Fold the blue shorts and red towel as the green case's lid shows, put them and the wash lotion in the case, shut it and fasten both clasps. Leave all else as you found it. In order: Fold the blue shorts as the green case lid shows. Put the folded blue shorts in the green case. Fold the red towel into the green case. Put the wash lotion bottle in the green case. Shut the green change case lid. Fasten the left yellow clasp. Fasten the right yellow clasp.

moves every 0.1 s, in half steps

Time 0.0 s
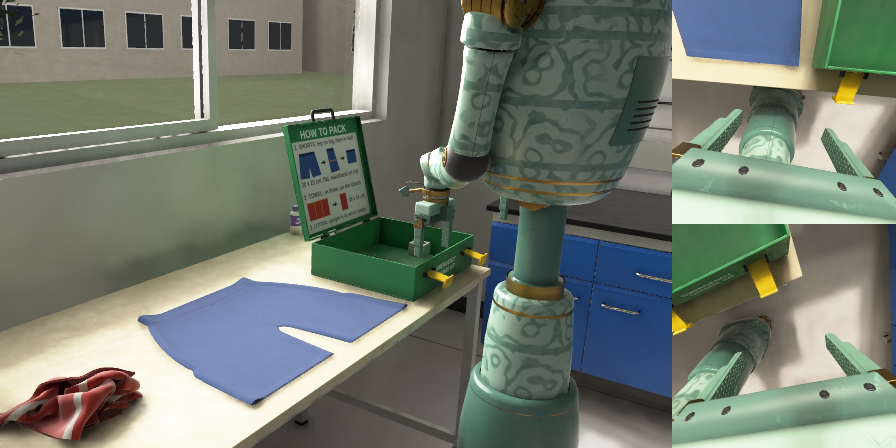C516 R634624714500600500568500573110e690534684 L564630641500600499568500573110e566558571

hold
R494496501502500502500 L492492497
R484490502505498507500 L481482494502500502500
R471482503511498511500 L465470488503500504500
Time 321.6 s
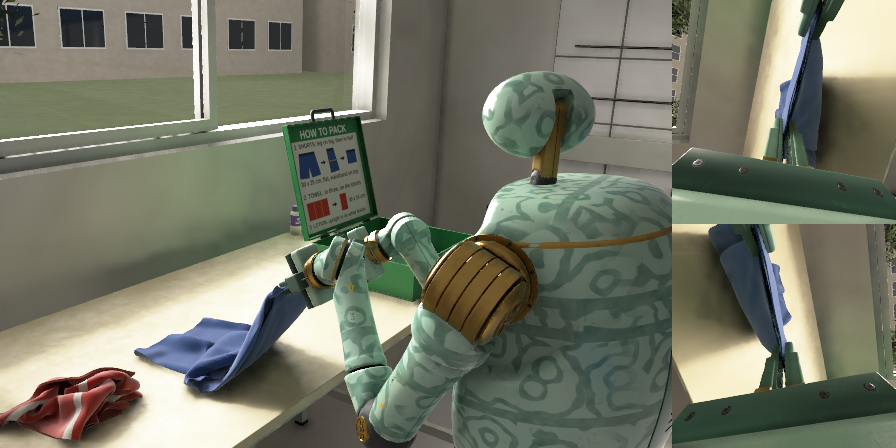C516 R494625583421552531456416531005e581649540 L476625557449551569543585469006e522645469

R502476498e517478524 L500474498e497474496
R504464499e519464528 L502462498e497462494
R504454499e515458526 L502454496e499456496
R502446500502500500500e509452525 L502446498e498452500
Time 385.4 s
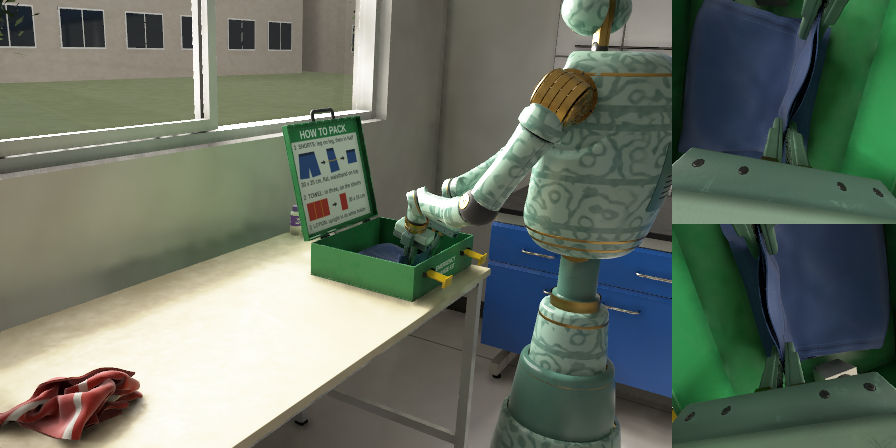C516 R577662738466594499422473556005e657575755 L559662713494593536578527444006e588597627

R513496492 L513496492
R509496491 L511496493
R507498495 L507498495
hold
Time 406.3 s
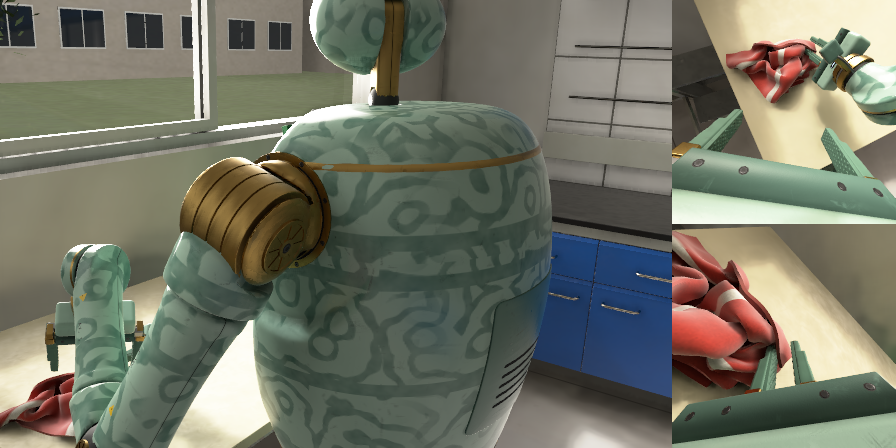C516 R394663544427550547497430571020e494596529 L405633488479588542595508532110e441617405

hold
R499496506500500500497
R498494514500500500494
R496496516
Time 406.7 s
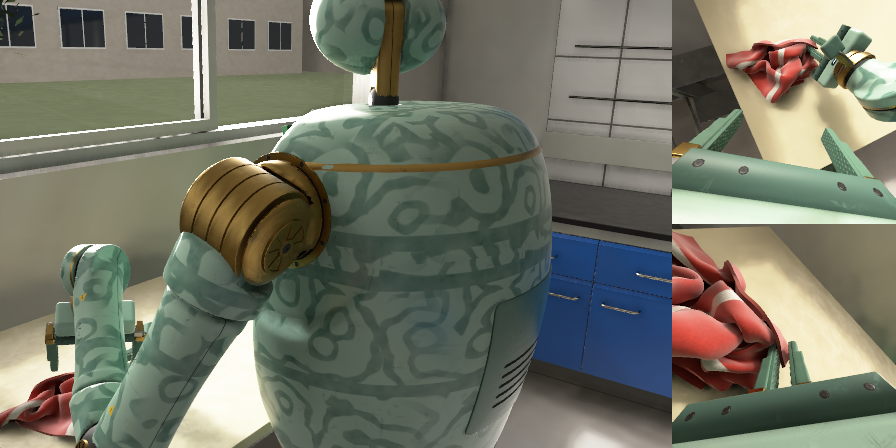C516 R393663546427550547497430571014e493596530 L405633488479588542595508532110e441617405

R492500513
R491504509
R491504505
R496504501
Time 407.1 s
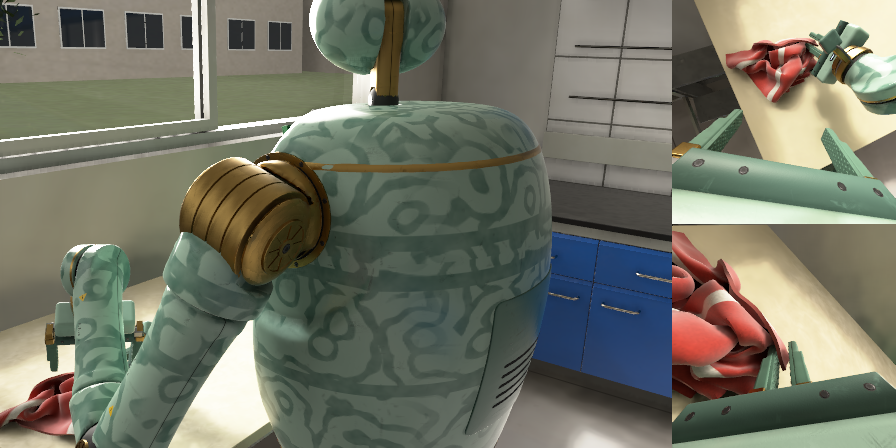C516 R391664548427550547497430571014e491595527 L405633488479588542595508532110e441617405

R500500500500500500497
R502500500500502500497
R500498500500502500489
R500500498500500500500
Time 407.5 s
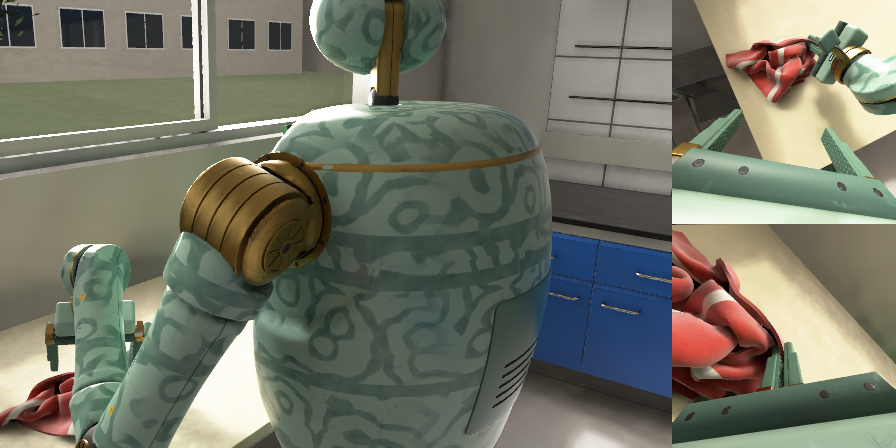C516 R391664547427550547498430571003e491595525 L405633488479588542595508532110e441617405

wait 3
R500498500
hold
hold
R506486499 L502496498502502500500
R512470499 L504492499504502502500
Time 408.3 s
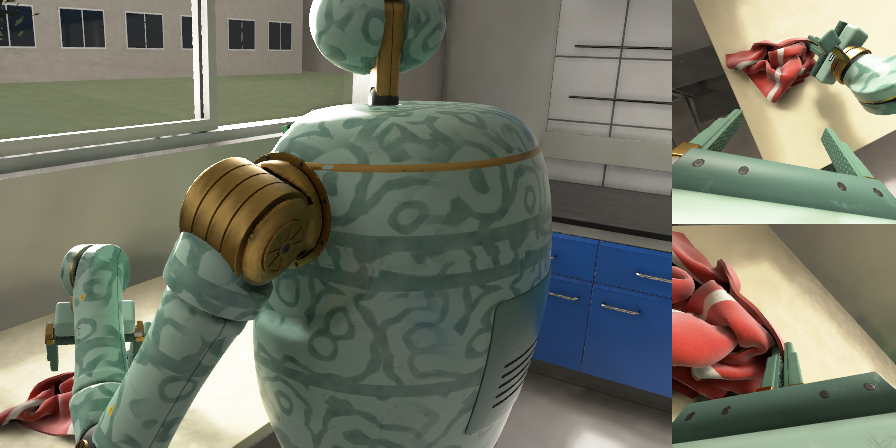C516 R392663547427550547497430571003e492595528 L405633488479588543595508531110e441617405

R518452498 L506488499508504503500
R525440497e531482572 L506484499509504505500
R527434497502498498500 L506482497509504505500
R526436499504496497500 L506484497509506505500
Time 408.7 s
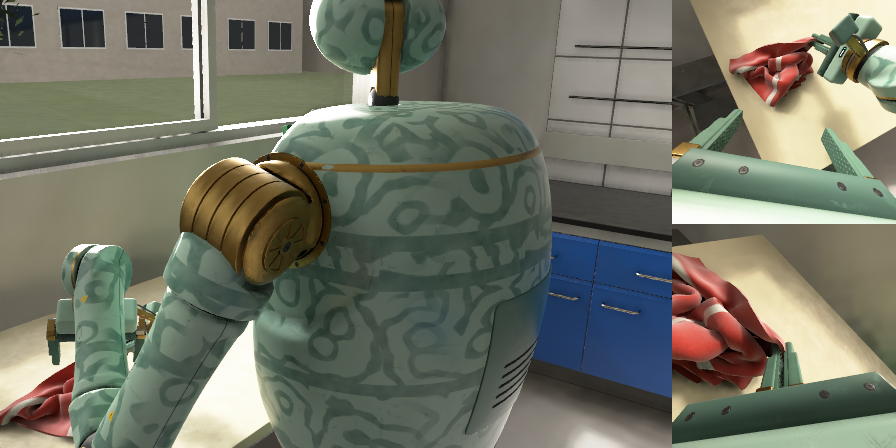C516 R396653547427550547497430571003e498592542 L406630487477585548595509529110e442617401

R528436503509488493500 L506484497510506503500
R527436509513482490500 L506484497510504503500
R529438512518478486500 L506484497509504505500
R529438510518476484500e521446555 L506482497511506505500
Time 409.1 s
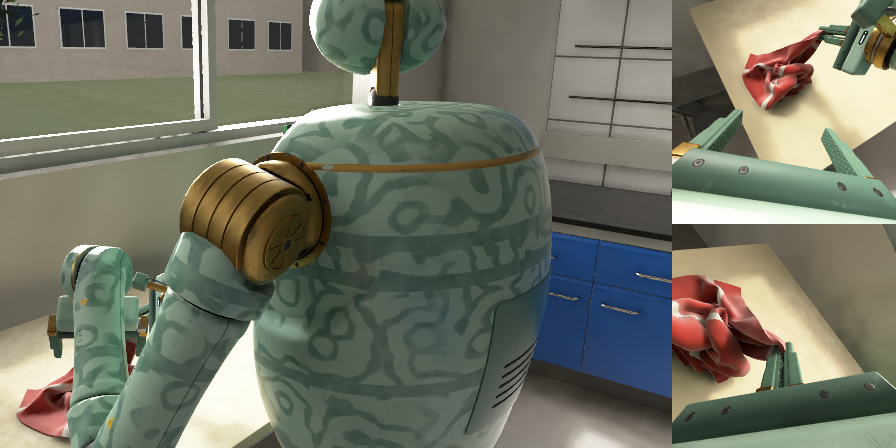C516 R402638548426552543484424563003e505586554 L407626487476580555596510526110e443617398

R529438510518476484500e520442551 L506482497512506503500
R527438511518478486500e523442545 L508484497510506503500
R529438510518478486500 L508484499509504505500
R529438510518476484500 L508482499509504505500
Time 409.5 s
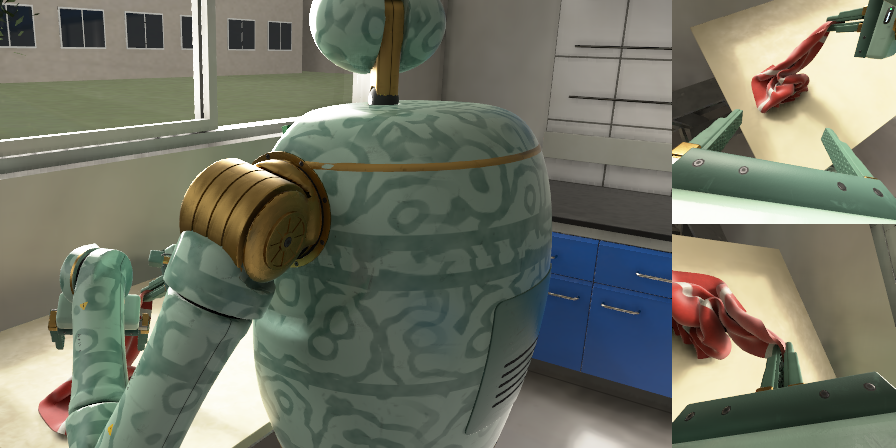C516 R409625550425554538466419549003e510574564 L409623486476575562597511523110e444617394

R529438510518476484500 L506482497510504503500
R529438510518476484500 L508482499512506503497
R529440510518476484500 L510484501512506501500
R529438510518478486500 L514482502510504499500
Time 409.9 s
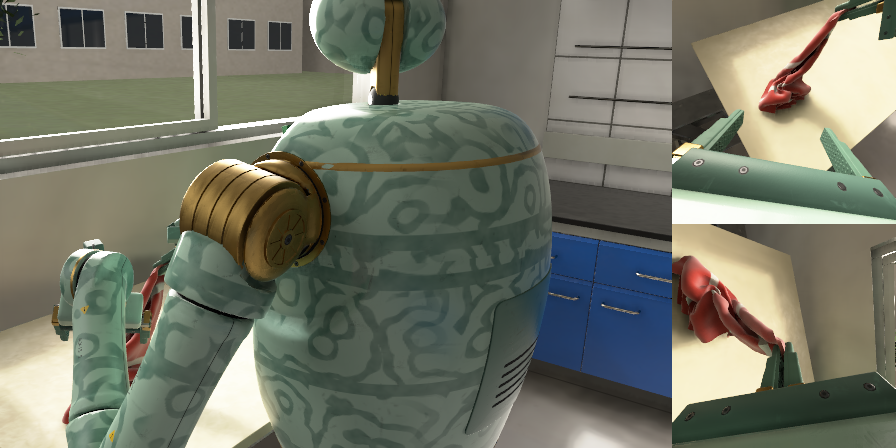C516 R415612552425558532450419530003e516561571 L410619486477569569597512520107e446618391

R525436507513484490500e522438519 L514480502510502499500
R521434507509490491500 L514482504512502499495
R520434504 L514482504512504499500
R518432504500498496500 L516480504512504499500
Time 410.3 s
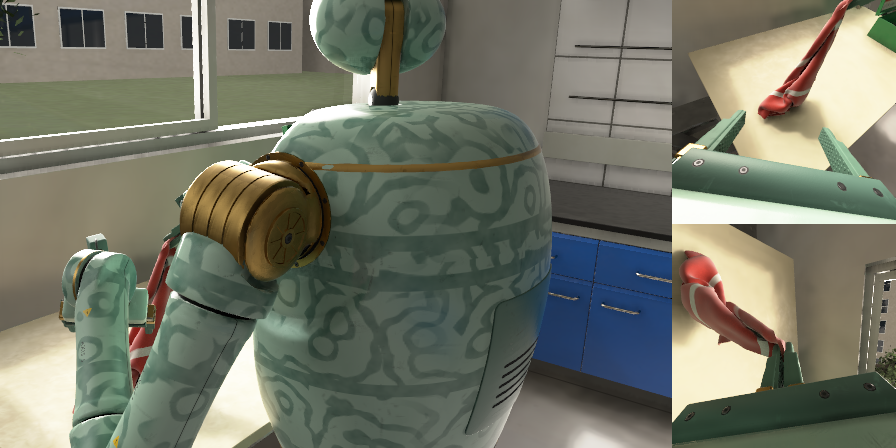C516 R420598554426560530443420520003e521550575 L413615487479563575598510519102e447618389

R518432504 L516482504512504499500
R518430502500500498500 L516482504512504499496
R516432502500500496500 L514482504512504499500
R516432502 L514480502512504499497
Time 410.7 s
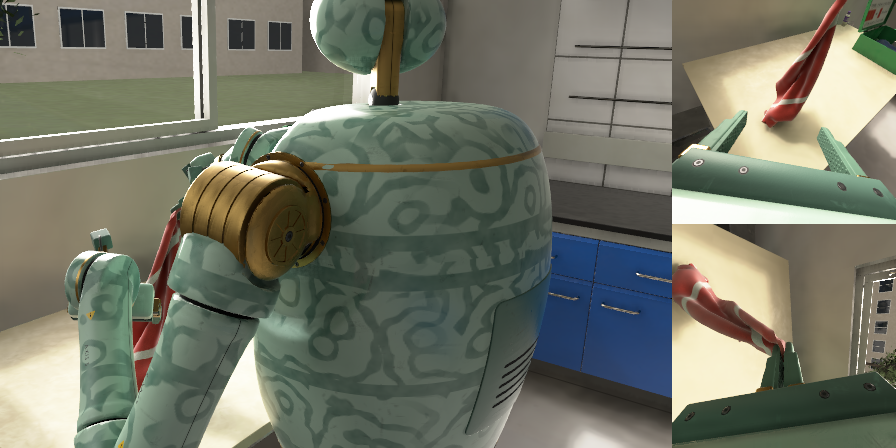C516 R423586554427561530442421520003e525541576 L416612488481557580598508517098e450619387

R518432504 L514480502510504499500e514506498
R518432502498500498500 L514482504510504499500e514506500
R518432502 L516482504512502497500
R516432502500500496500 L514480504512502497496
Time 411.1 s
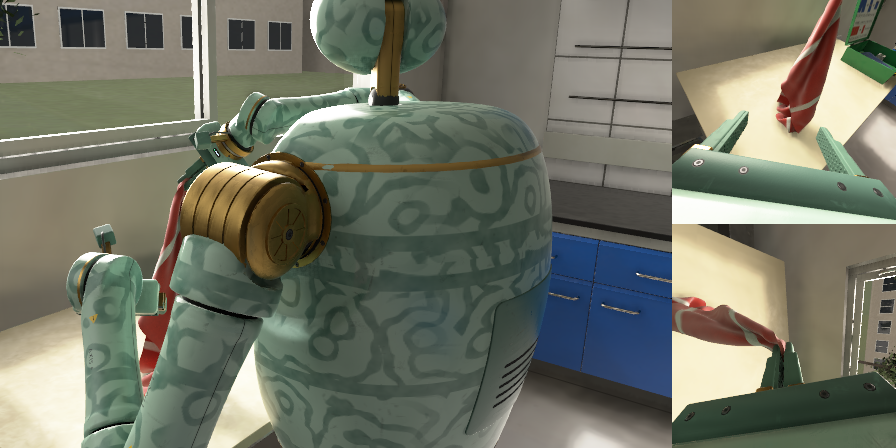C516 R428570555428563530441422521003e530533576 L419608489484550585599505515095e452620386

R516432502e517456494 L514480502512504499500
R518432504500502498500 L514482502512504499497
R518432504498502498500 L516482504512504499500
R518432502 L516480504510504499500
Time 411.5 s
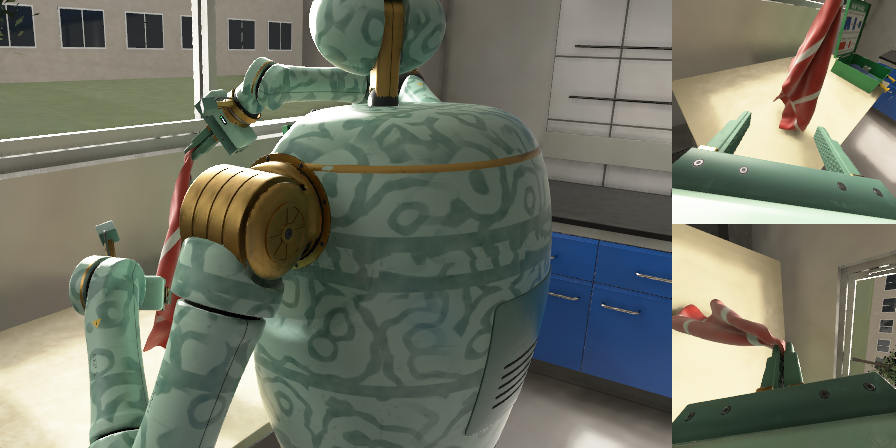C516 R431555556429564530440423522003e533525575 L422604489487542590599503513088e455620385

R518432502500500498500 L514480504510504499500
R518434502500500496500 L514480502512504499495
R516432502 L514480502512504499500
R516432502 L514482502512502499500
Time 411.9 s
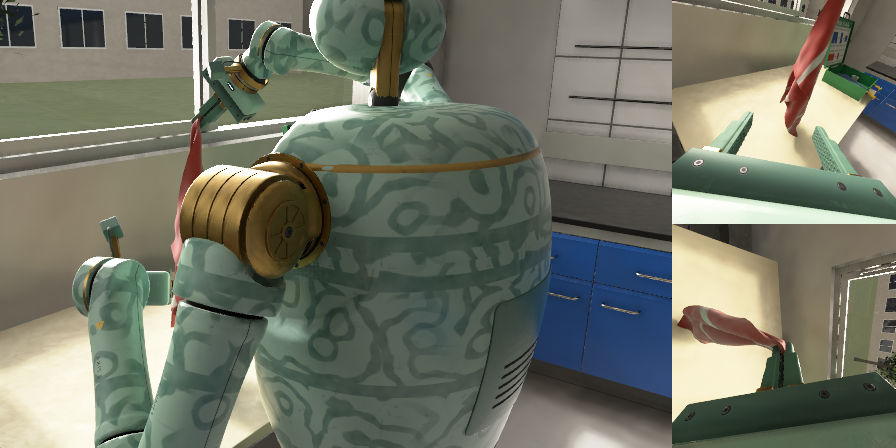C516 R435541556431565530438424522003e536519573 L425599490490535593599502510083e456621385

R518432502500500498500 L514482504512502499500
R518434502 L514482504512504499497
R514446502498500498500 L512484501508504499500
R510462501 L510488499506502499500
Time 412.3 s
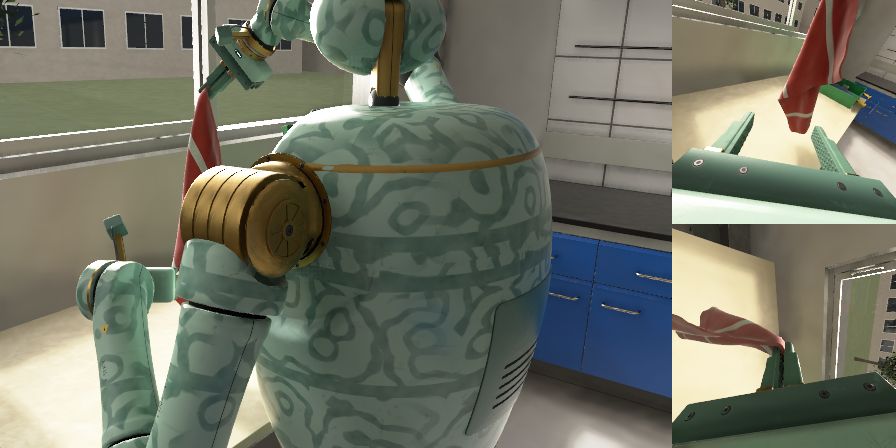C516 R438529557431566530438425522003e538513571 L427596491492528596600501508080e458621384

R506480501500502498500
R502492500 L502498500
hold
hold
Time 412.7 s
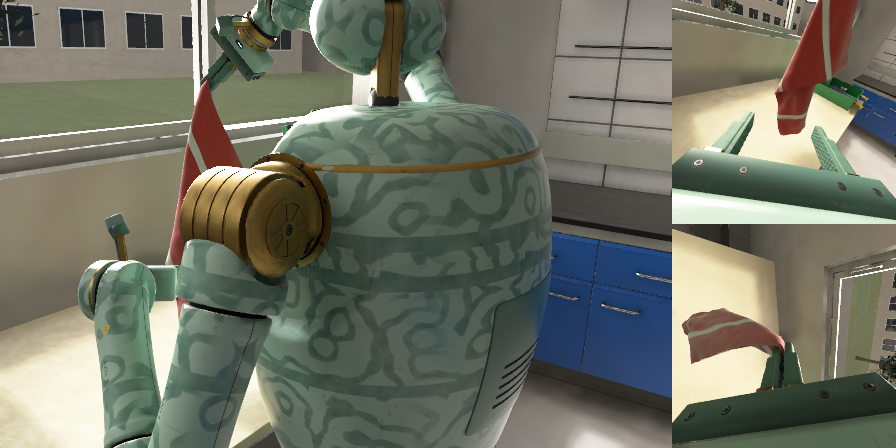C516 R439525557432567530437426523003e538512570 L428595491492526596600500508080e459621384

hold
hold
hold
hold
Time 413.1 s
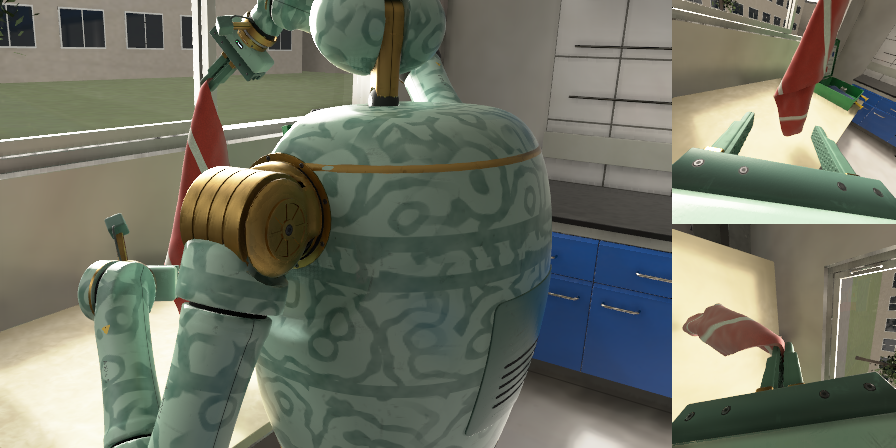C516 R439525557432567530437426523003e538512570 L428595491492526596600500508080e459621384

hold
hold
hold
hold
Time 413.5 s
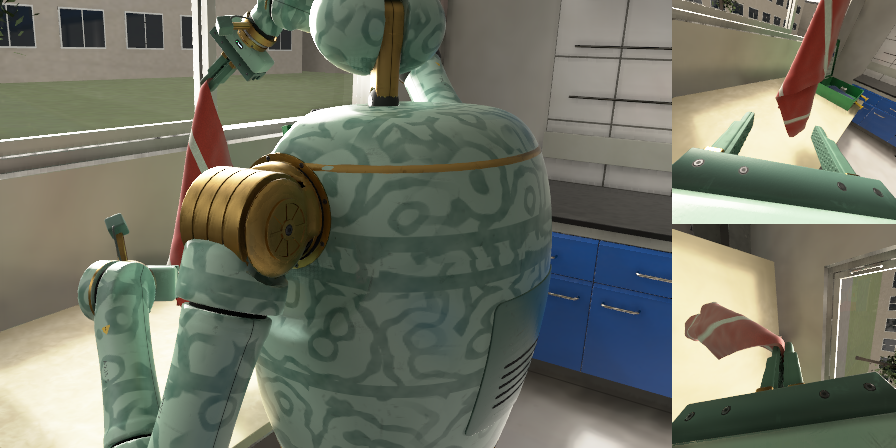C516 R439525557432567530437426523003e538512570 L428595491492526596600500508080e459621384

hold
hold
hold
hold
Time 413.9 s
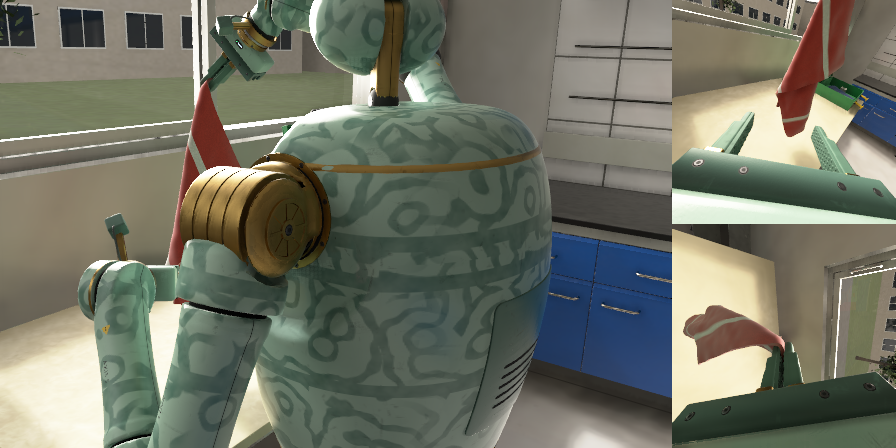C516 R439525557432567530437426523003e538512570 L428595491492526596600500508080e459621384

hold
hold
hold
hold
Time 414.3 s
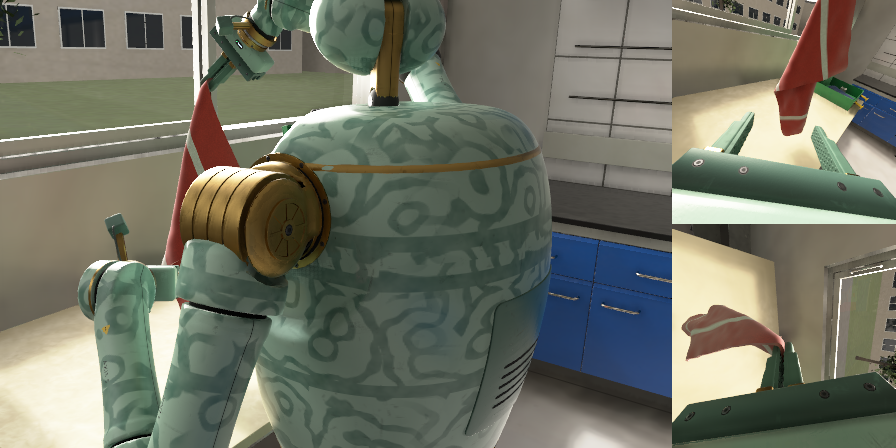C516 R439525557432567530437426523003e538512570 L428595491492526596600500508080e459621384

hold
hold
hold
hold
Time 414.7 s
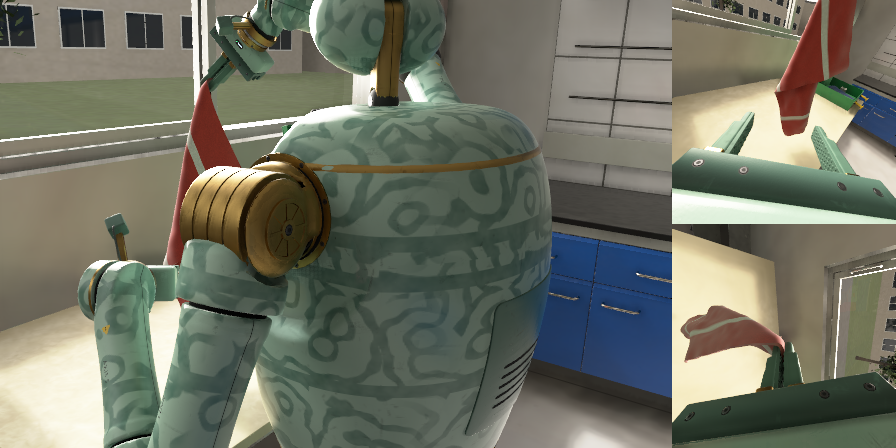C516 R439525557432567530437426523003e538512570 L428595491492526596600500508080e459621384

hold
hold
hold
hold
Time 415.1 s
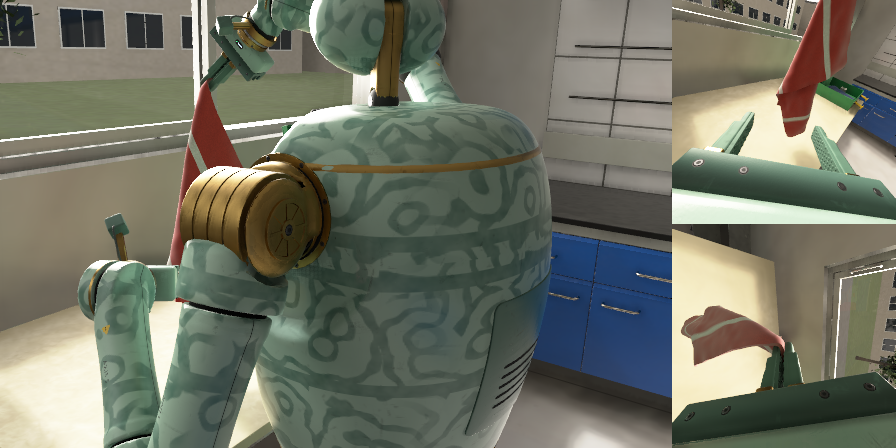C516 R439525557432567530437426523003e538512570 L428595491492526596600500508080e459621384

hold
hold
hold
hold
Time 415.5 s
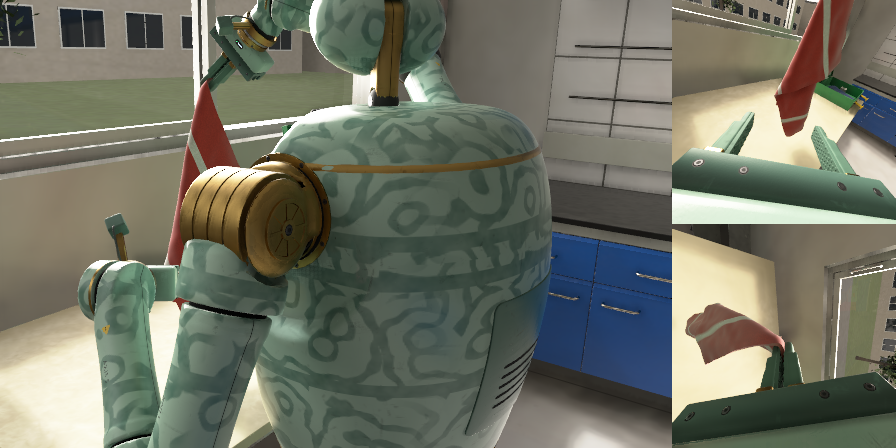C516 R439525557432567530437426523003e538512570 L428595491492526596600500508080e459621384

hold
hold
hold
hold
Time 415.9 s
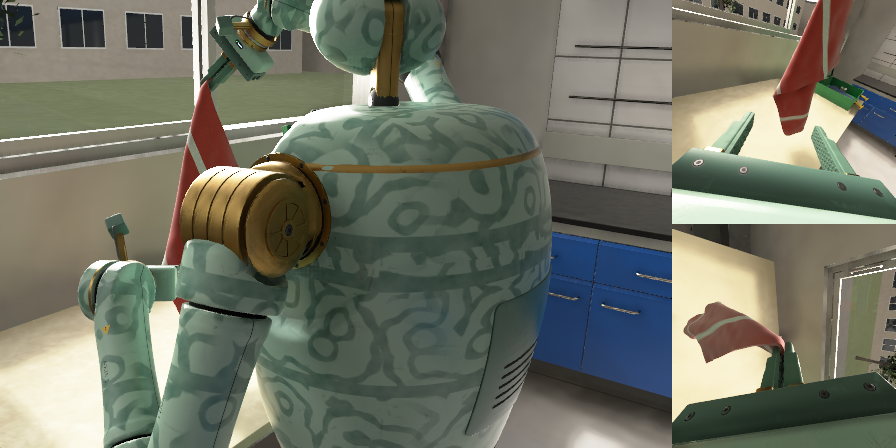C516 R439525557432567530437426523003e538512570 L428595491492526596600500508080e459621384

hold
hold
hold
hold
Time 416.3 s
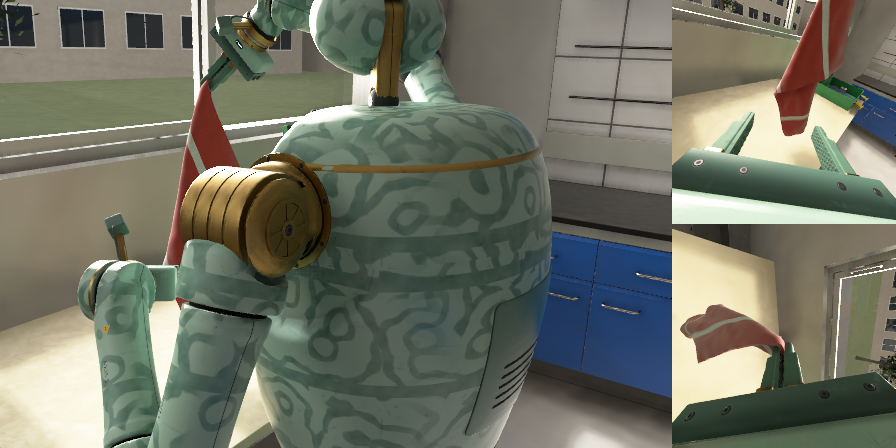C516 R439525557432567530437426523003e538512570 L428595491492526596600500508080e459621384

R500500500 Le508498501
L500500500
Re506490501 Le513488496
Re506486503 Le515482492
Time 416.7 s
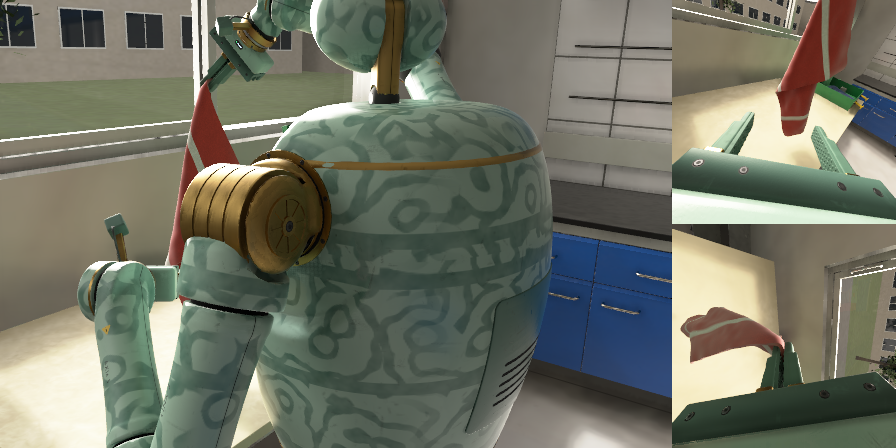C516 R439525557432567530437426523003e539511570 L428595491492526596600500508080e460620384

R502500498e506484503 L502500500e517476490
Re505486505 Le517474490
Re503484504 Le517470490
Re503480504 Le520466488
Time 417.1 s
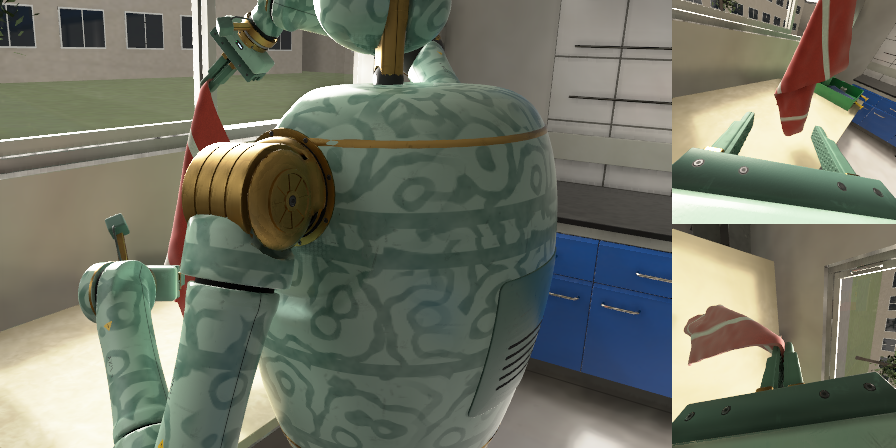C516 R439525557432567530437426523003e540507571 L428595491492526596600500508080e464614382

Re503478504 Le520462488
Re505478505 Le520458488
Re503476504 Le517456490
Re503476504 Le515456490
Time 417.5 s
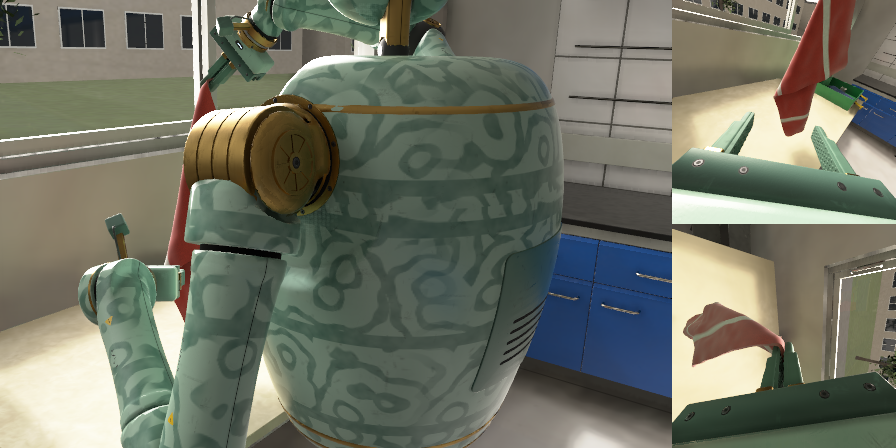C516 R439525557432567530437426523003e540502572 L428595491492526596600500508080e468606380

Re503476504 Le513456492
Re503476504 Le511456491
Re501476504 Le509456493
R502498498e501478504 Le509458495
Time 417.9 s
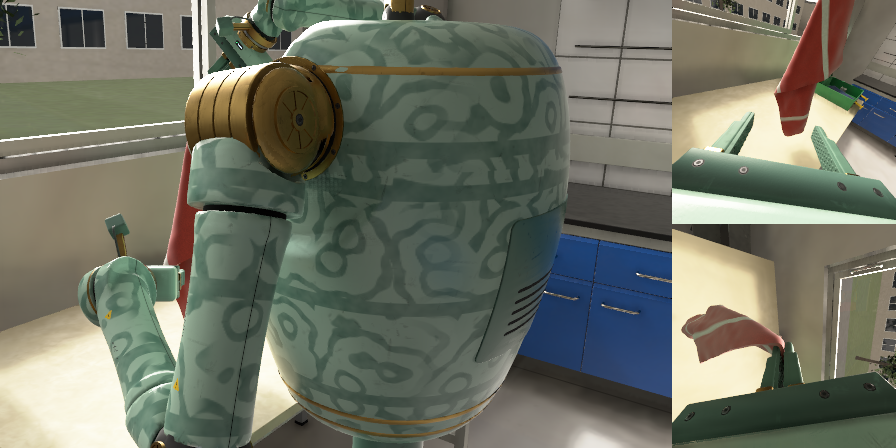C516 R439525557432567530437426523003e541497573 L428595491492526596600500508080e470596378

Re501478504 Le507458495
Re501478504 Le504458497
Re501478504 L500498500e504460499
Re502480502 Le502466498
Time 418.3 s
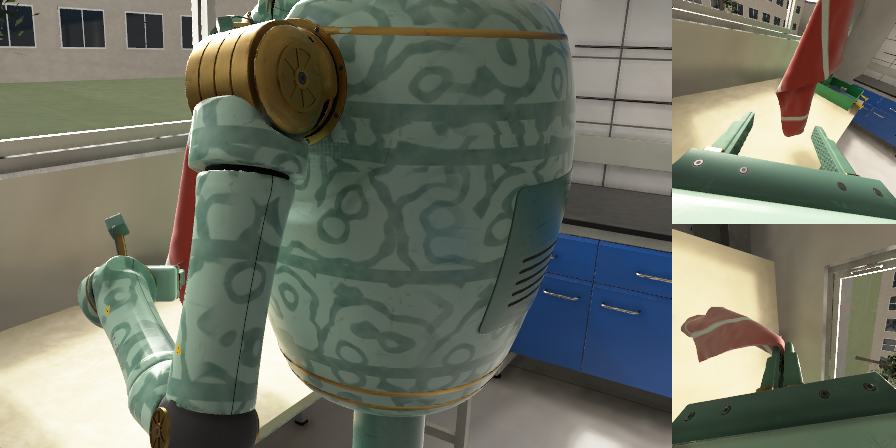C516 R439525557432567530437426523003e541493574 L428595491492526596600500508080e471587377

Re500484502 Le502472498
Re500488502 Le502476500
R500496500
Re500492500 Le500486500
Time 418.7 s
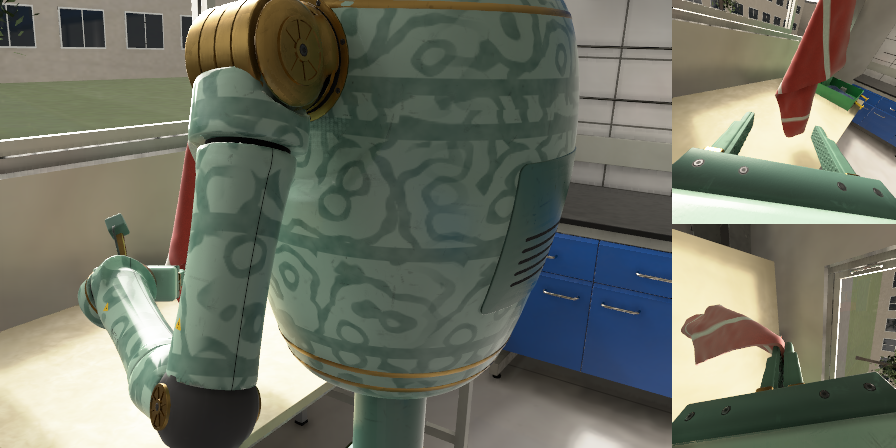C516 R439525557432567530437426523003e541490574 L428595491492526596600500508080e471582377

hold
hold
R502500498
L500496500
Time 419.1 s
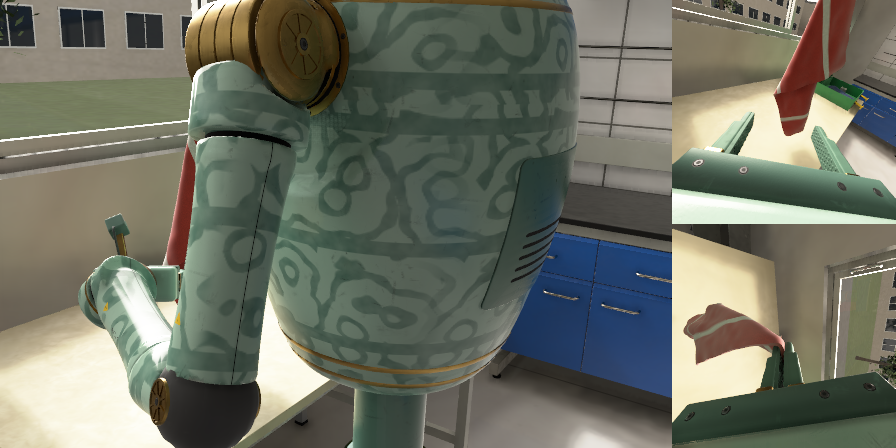C516 R439525557432567530437426523003e541489574 L428596491492526596600500508080e471581377

hold
hold
hold
hold
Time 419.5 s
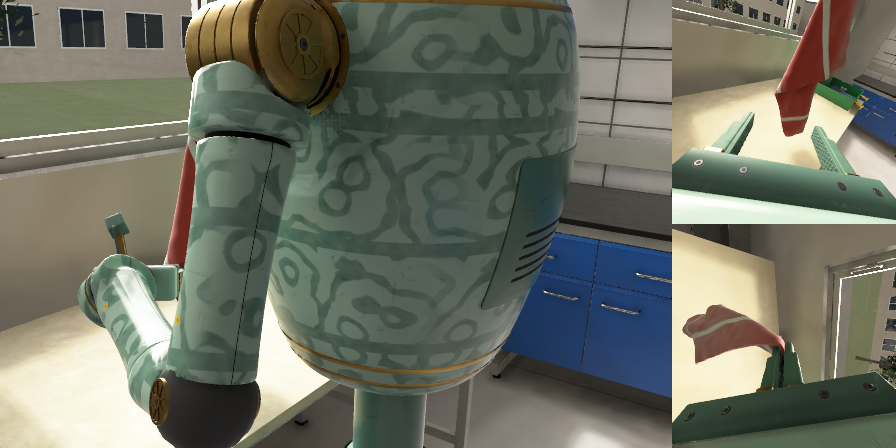C516 R439525557432567530437426523003e541489574 L428595491492526596600500508080e471581377

hold
hold
hold
hold
